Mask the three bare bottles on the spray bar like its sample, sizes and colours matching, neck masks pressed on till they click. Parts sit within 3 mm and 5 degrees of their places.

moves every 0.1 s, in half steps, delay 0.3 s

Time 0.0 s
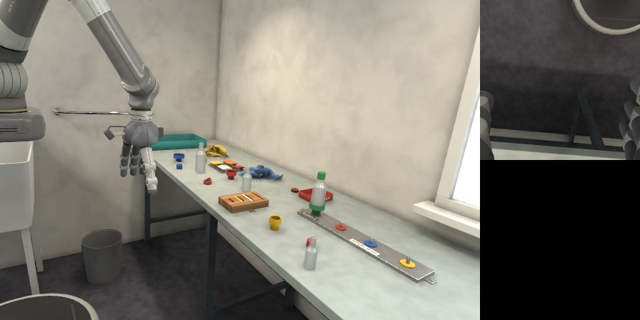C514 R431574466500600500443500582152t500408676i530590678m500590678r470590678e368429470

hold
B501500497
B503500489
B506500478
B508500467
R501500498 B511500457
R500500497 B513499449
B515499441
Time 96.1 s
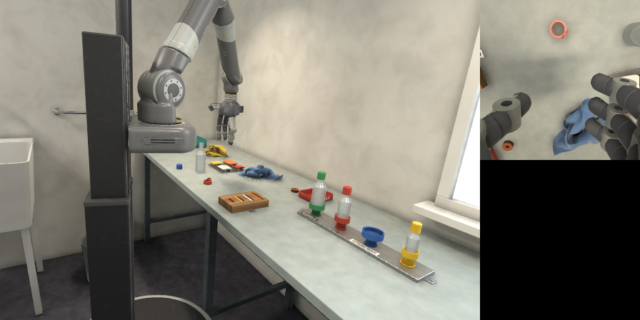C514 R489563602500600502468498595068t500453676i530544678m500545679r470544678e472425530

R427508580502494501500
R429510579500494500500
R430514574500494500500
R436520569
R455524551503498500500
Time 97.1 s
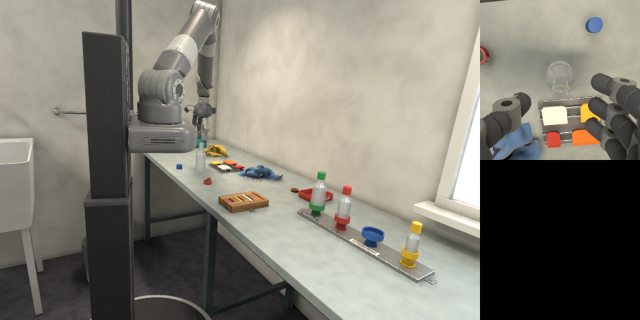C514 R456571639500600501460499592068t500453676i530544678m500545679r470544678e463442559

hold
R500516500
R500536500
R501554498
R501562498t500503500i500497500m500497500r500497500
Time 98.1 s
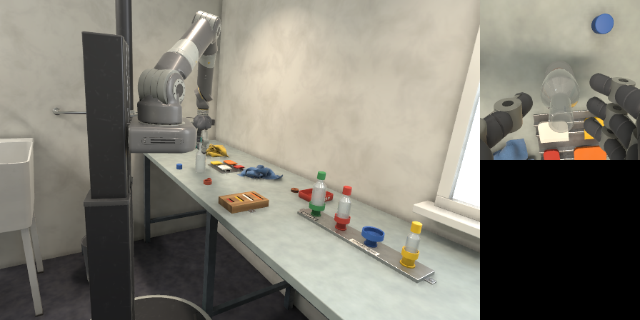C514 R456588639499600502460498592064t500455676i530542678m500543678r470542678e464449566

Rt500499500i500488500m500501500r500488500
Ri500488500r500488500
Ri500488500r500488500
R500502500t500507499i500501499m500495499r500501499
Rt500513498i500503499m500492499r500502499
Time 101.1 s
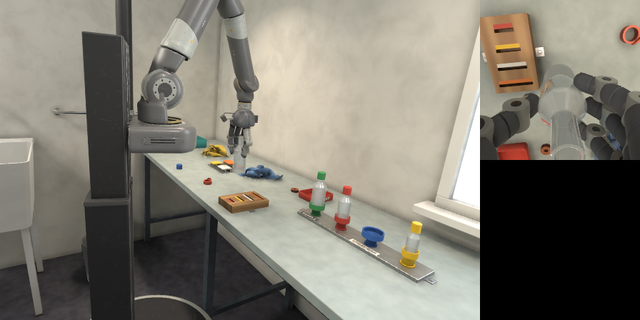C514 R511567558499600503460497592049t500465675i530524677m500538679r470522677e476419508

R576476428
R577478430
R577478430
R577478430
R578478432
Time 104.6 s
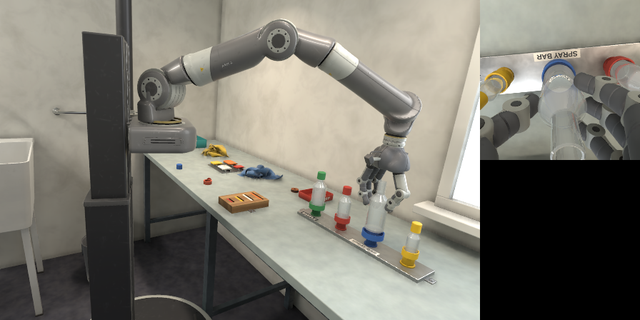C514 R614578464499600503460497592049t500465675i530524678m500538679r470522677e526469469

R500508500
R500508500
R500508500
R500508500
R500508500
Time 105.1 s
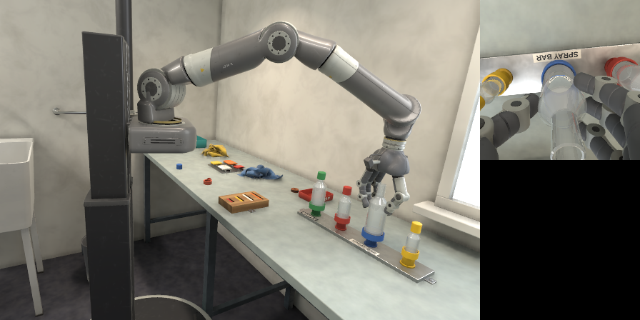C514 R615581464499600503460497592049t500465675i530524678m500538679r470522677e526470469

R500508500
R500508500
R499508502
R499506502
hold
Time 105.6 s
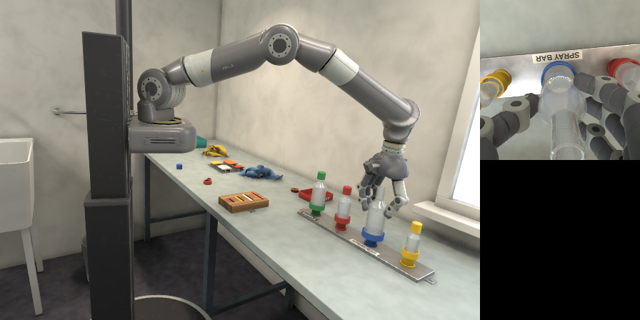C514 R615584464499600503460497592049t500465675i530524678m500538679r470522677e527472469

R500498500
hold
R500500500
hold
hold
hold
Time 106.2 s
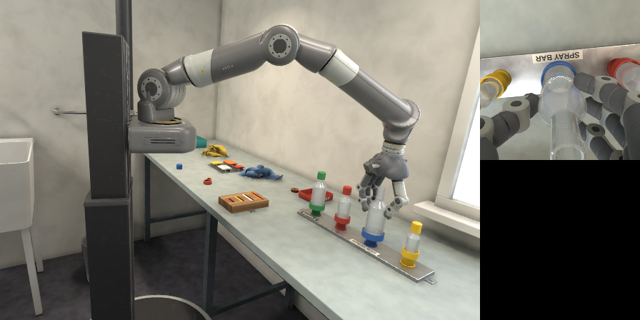C514 R615584464499600503460497592049t500465675i530524678m500538679r470522677e527472469

Rt500506499i500498499m500492498r500499499
R499496502t500501500i500499500m500499500r500499500
Rt500499500i500502500m500502500r500502500
R500498500t500498500i500503500m500503500r500503500
Rt500496500i500504500m500504500r500505500
R500496500t500492500i500513500m500507500r500513501
R500478500t500489500i500518500m500507500r500518501
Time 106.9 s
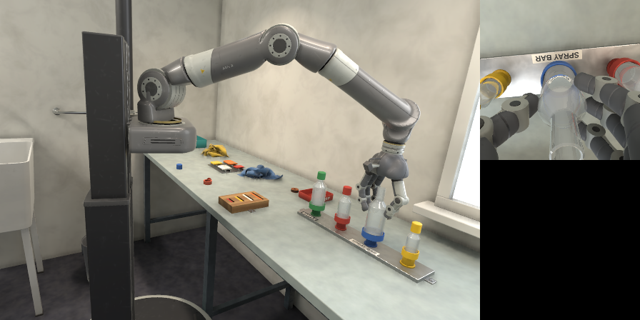C514 R615584465499600503460497592053t500463676i530525678m500540679r470523677e527471469

R499456502t500505500i500503500m500494500r500504501
R497428500t500505500m500488499r500498500
R496408502t500505500i500494500
R491398508502500501500t500505500i500496500
R482402517t500502500i500499500m500500499
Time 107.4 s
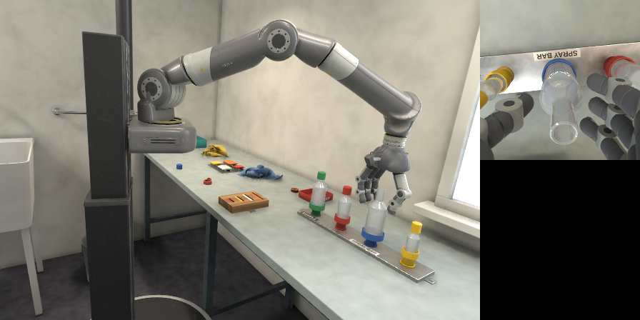C514 R615577465499600503460497592061t500458676i530538679m500543679r470536678e526469469

R464424533t500506499i500497499m500499500r500497499
R447454552t500502499i500498499r500499499
R431486566502498501500t500506499i500496499m500497500r500497500
R425510571t500501500i500500501m500501500r500501500
R424520572t500504500i500499500m500499500r500498500
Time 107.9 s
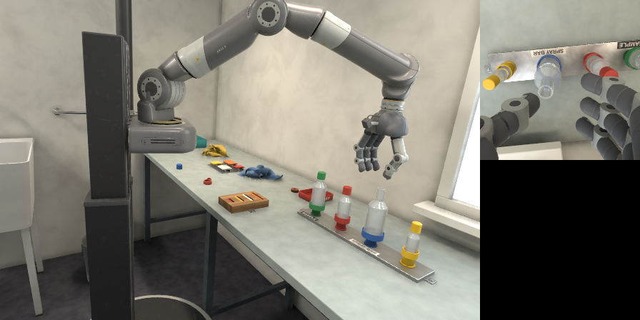C514 R608553470499600504460496592046t500465676i530532678m500534678r470531678e517453472

R425520574500498503500t500499500i500502500r500502500
R424520572t500498501
R424520572
R424520572
R424520572502498501500
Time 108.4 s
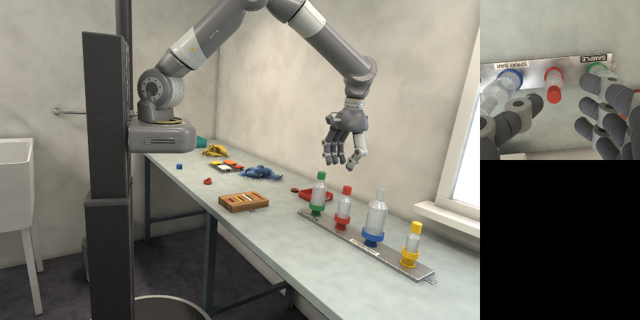C514 R588556490499600504458496591042t500468675i530531678m500533678r470531678e505437478

R424520572
R424520572502498501500
R424520572
R425520571502498501500
R424520572
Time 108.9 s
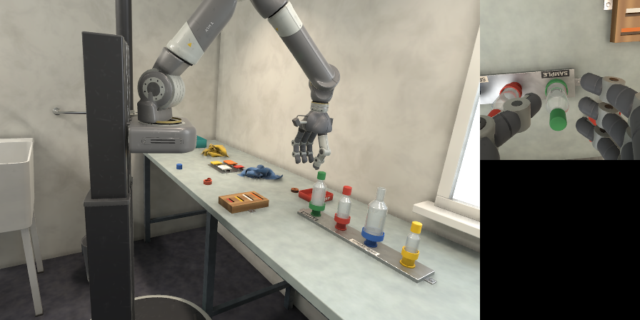C514 R564562513498600505457495590044t500466676i530532678m500533678r470532678e494428488

R425518574
R424520572502498501500
R425520571
R425520571502498501500
R424520572
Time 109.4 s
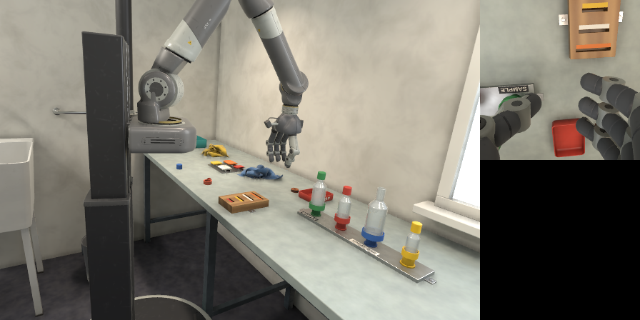C514 R543568533498600505456494590044t500466676i530532678m500533678r470532678e488424496

R424520572503498502500
R424520572
R424520572
R425520574
R424520572502498501500
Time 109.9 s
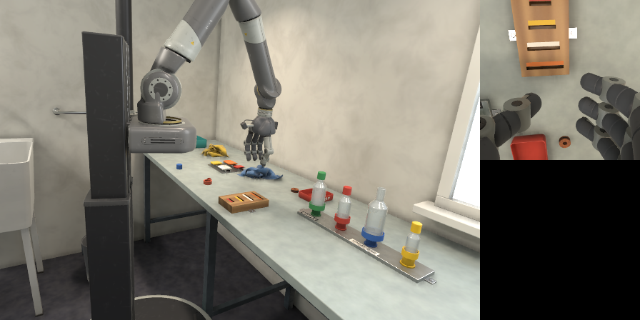C514 R524573551497600506455493589044t500466676i530532678m500533678r470532678e486423504

R424520572
R425520571502498501500
R424520572
R425520574502498501500
R425518574
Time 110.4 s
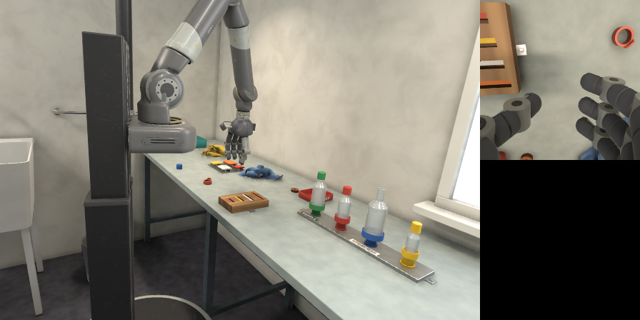C514 R500579573496600507454492588044t500466676i530532678m500533678r470532678e482426522

R425520571503498500500
R425520571
R422520571502498501500
R424520572
R425520571
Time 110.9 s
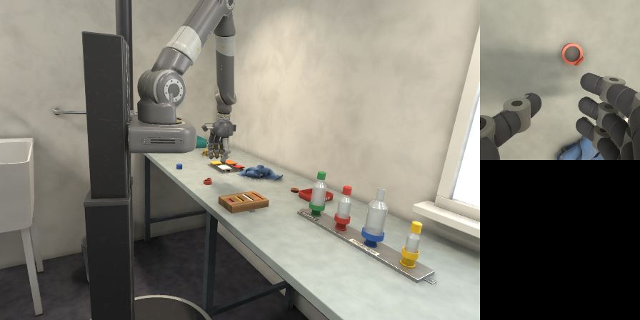C514 R481585592496600507453492588044t500466676i530532678m500533678r470532678e477430536

R425518571
R424518572503498500500e454528553
R424520572e452530552
R424520572e454534550
R426520572502500501500e454536546
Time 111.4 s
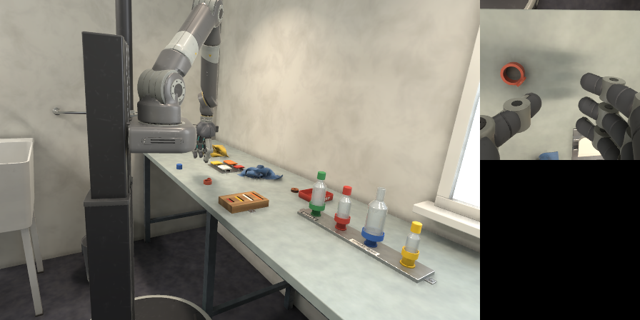C514 R460590612496600507452491587044t500466676i530532678m500533678r470532678e466437553

R425520571503498502500
R425520571
R429524569
R435528561
R455532541
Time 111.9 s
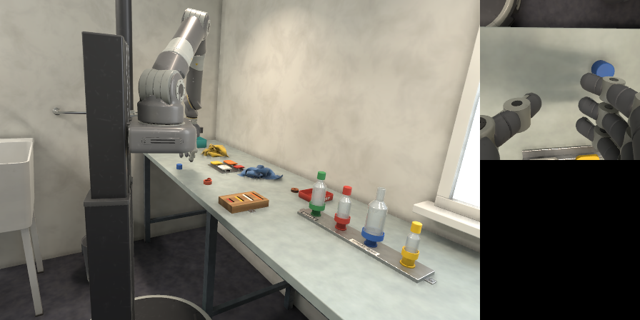C514 R439596632495600508451490587044t500466676i530532678m500533678r470532678e454447567

R478532521
R495518506
R500504500
hold
hold
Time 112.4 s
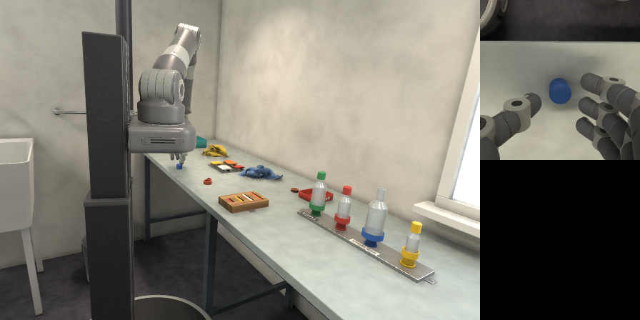C514 R426604644495600508451490587044t500466676i530532678m500533678r470532678e444459576

R500516500t500503499i500498500m500497500r500497500
R500534500i500499500m500499500r500499500
R500540500t500504500i500497500m500498500r500498500
R501534498t500511500i500490500m500491500r500491500
R500520497t500511500i500489500m500489500r500489500
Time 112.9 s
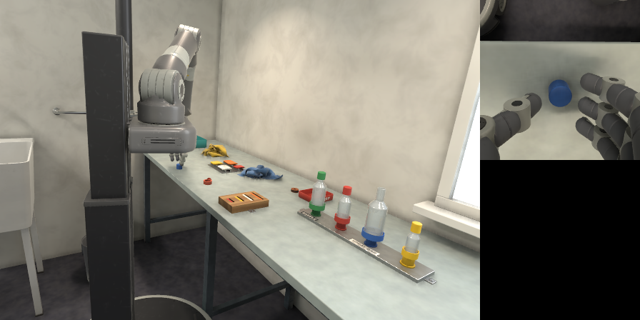C514 R426607644495599509451490587041t500466676i530531678m500531678r470531678e444461577

R500504500t500501500i500498500m500497500r500498500
Rt500504498i500500499m500499499r500500499
Rt500509496i500498499m500496498r500499499
Rt500513495i500495498m500494498r500496498
Rt500510497i500496499r500496499
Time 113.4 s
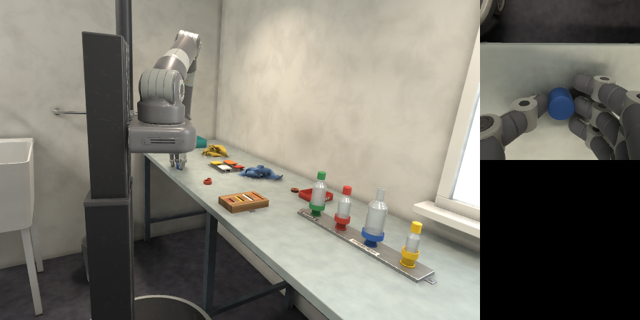C514 R426613644495599509451490587029t500474676i530524678m500526678r470525677e444466579

Rt500509498i500497500m500490498r500496500
Rt500507498i500498500
R501498498t500507498i500498500m500487497r500498500
R505482494t500508498i500497500r500498500
R514464485
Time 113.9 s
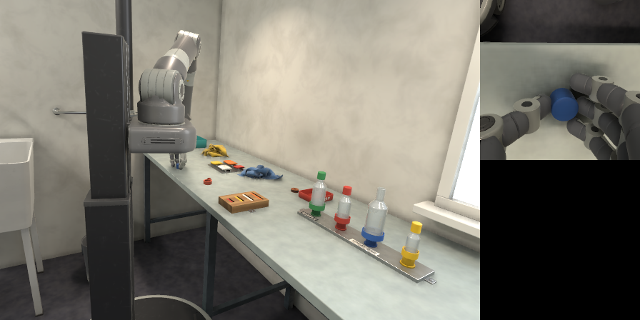C514 R426613644495599509451489587026t500479674i530519677m500528678r470520676e444466579

R537458465m500487497
R559460444t500510497m500486496r500498499
R570466433
R574470428
R576474428
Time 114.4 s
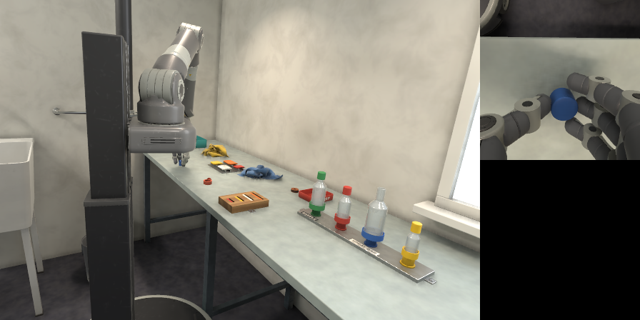C514 R432606639495599509451489587026t500479675i530516676m500528678r470518676e447459576

R578476426
R578478426
R576478428
R576478428500500500500
R576478428
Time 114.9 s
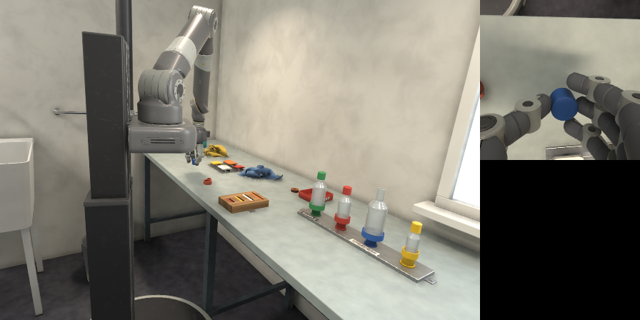C514 R453598619495599510451489586026t500479675i530516676m500528678r470517676e461445563

R576478428
R578478426
R575478426
R576476428
R576476428500502500500
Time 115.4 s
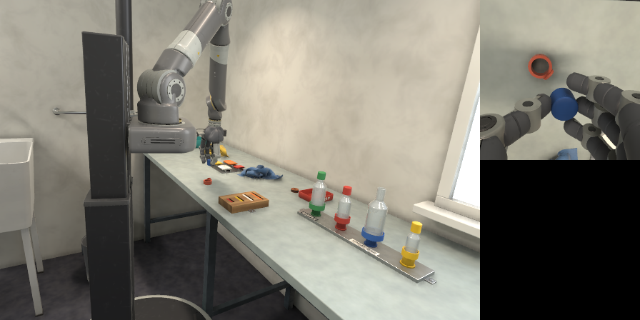C514 R474591598495599510451488586026t500479675i530516676m500528678r470517676e475436547

R576478428t500509497i500499499m500485496
R576478428
R576478428
R576478428
R575478426
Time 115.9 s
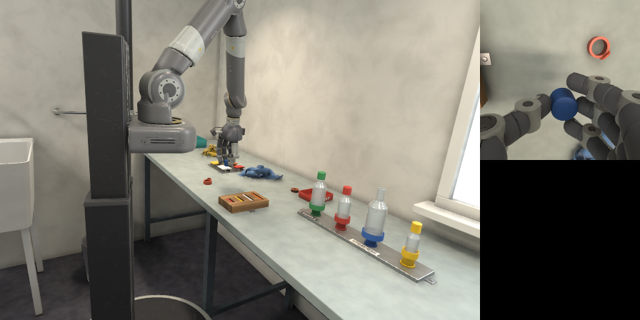C514 R496585578495599511452488587026t500479675i530515676m500528678r470517676e486430527

R576478428e509492439
R576478428500502500500e507494445
R576478428
R578478426
R576478428
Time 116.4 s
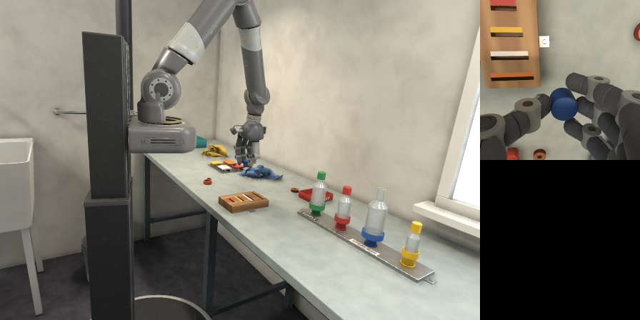C514 R519578555495599511452488587026t500479675i530515676m500528678r470517676e491427504

R576476428
R576476428
R576478428
R576478428
R576478428500502500500
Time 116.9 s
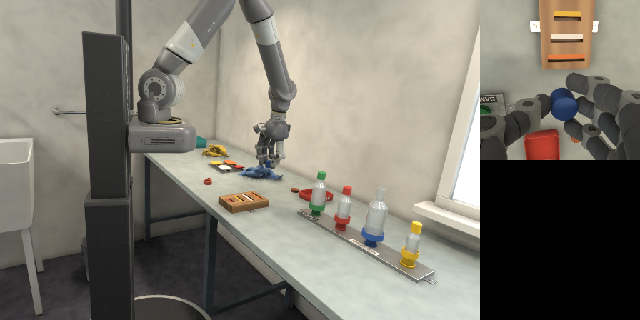C514 R538572537495599511452488587026t500479675i530515676m500528678r470517676e493427492

R576478428
R576478428
R576478428
R576478428
R576478428
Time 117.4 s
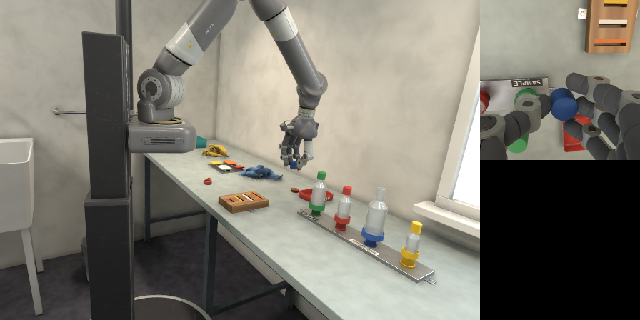C514 R560566516494599511453487587026t500479675i530515676m500528678r470517676e496430481

R576478425m500484495
R576478428
R576478428500502500500
R576478428
R576480428
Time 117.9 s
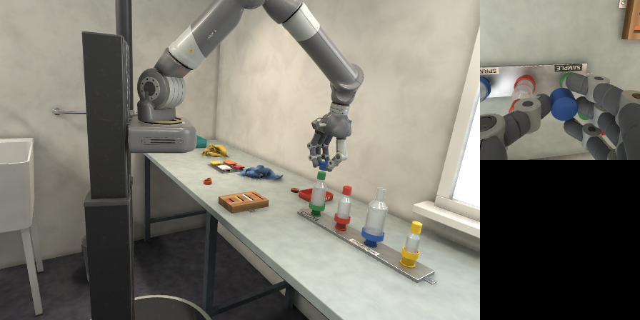C514 R581559496494599511453487587026t500479675i530515676m500528678r470517676e503437473

R576484428
R576490428
R574504431
R566518437
R543532460
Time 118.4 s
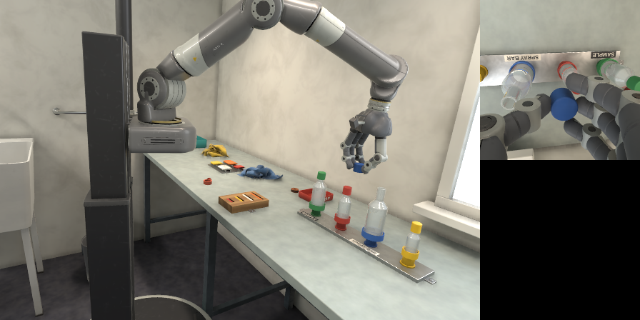C514 R602554475494599512454487588026t500479675i530515676m500528678r470517676e513449466

R519536485
R505522496
hold
hold
hold
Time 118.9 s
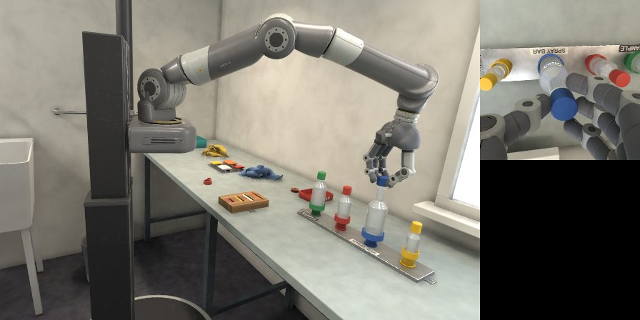C514 R614561464494599512454487588025t500479675i530515676m500528678r470516676e523467464

R501502498
R502506497
R502510497t500508497m500484495
R500512500
R499512502
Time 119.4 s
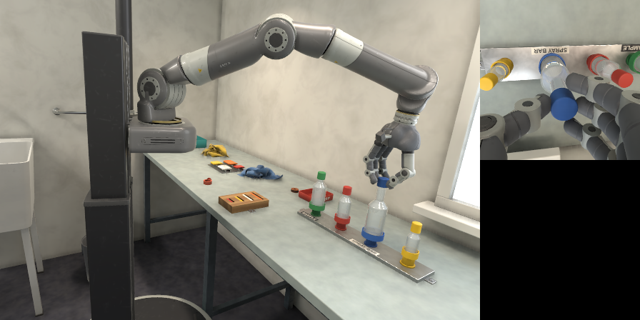C514 R615561464494599511454487588025t500479675i530515676m500528678r470516676e523467464

R500510500
R498512499
R498516499
R500510500
R500508500
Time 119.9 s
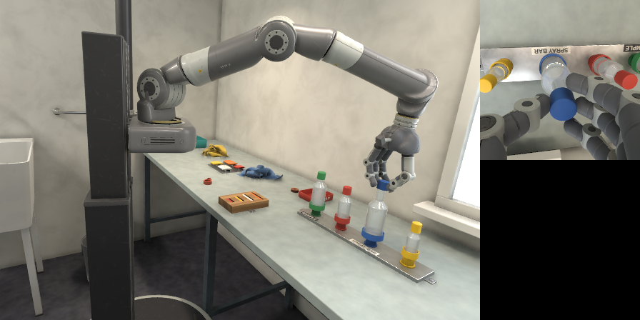C514 R615564464494599511454487588025t500478675i530515676m500527678r470516676e524469464

R500510500
R500510500
R500510500
R500510500
hold
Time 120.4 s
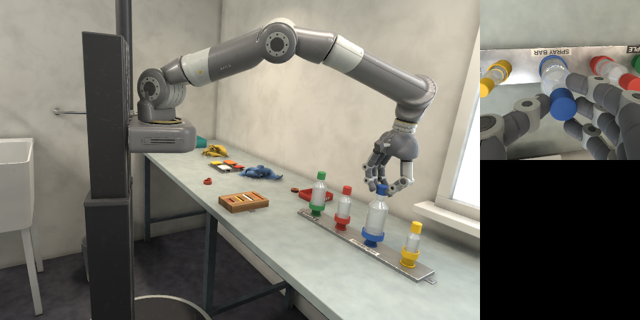C514 R615567463494599511454487588025t500478675i530515676m500527678r470516676e525470463

hold
R500504500t500505499m500492498
R500502500t500499500m500499500
Rt500498500i500502500m500501500r500502500
Rt500497500i500503500m500502500r500503500
Rt500496500i500505500m500503500r500505500
R500498500t500491500i500511501m500507500r500510501
R500484500i500512502r500510502
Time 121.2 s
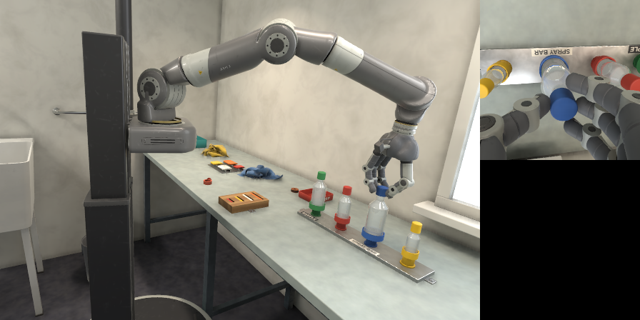C514 R615568463494599511454487588028t500477675i530515676m500528678r470517676e525471463

R499470502i500510502m500504500r500509502
R497462508497500498500t500497500m500499500
R493464515491500495500i500503501m500496500r500503501
R485478529486500495500
R478492541485500493500t500499500i500502500
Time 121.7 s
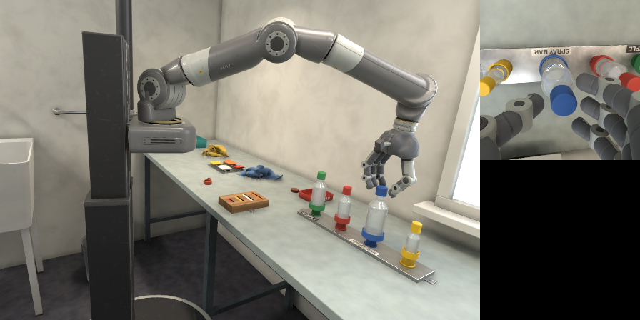C514 R615565464494599511454487588044t500468675i530528677m500535678r470528677e524469464

R482504537489500494500i500501500r500501500
R487512523
R494516511498500499500
R499514504
R499516504t500499501
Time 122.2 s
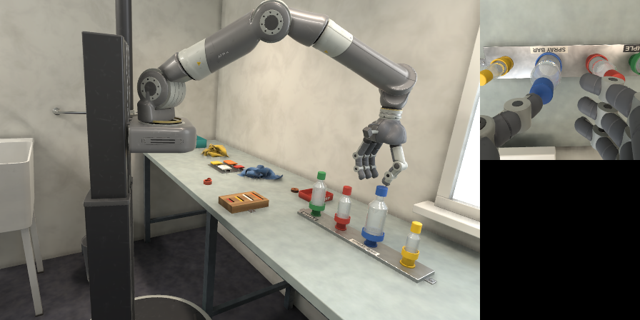C514 R611560471500600501453499589041t500467675i530531678m500532678r470531678e519456469

R500520503
R499526502
R499528502
R499528502
R499528502t500498502
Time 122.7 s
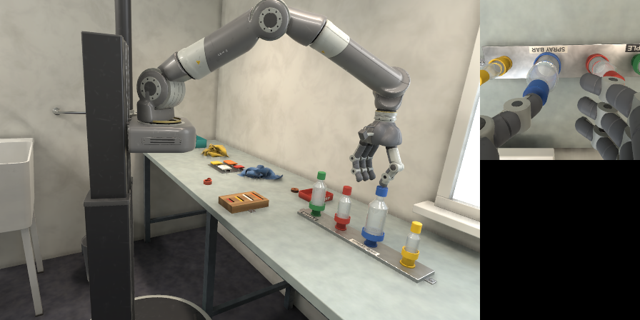C514 R611562472502600499454502589041t500467675i530531678m500532678r470532678e519456470

Rt500497502
hold
R499526502t500491502i500505500m500505500r500505500
R499510502t500481502i500513500m500513500r500513500
R496490502t500474502i500516500m500516500r500516500
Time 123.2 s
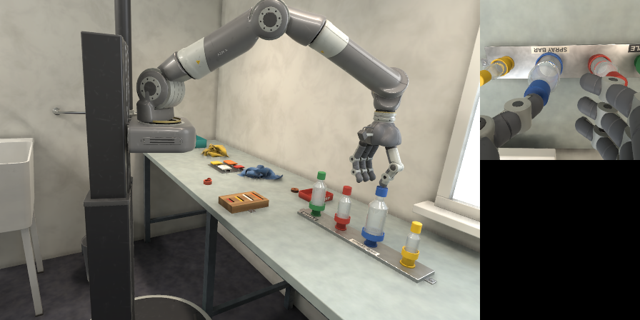C514 R611563472503600497454504589040t500468675i530531678m500532678r470531678e519455471

R487460500t500476501r500512500
R469434501t500489500
R441436505t500502499
R420456509t500506499
R409474506t500506499
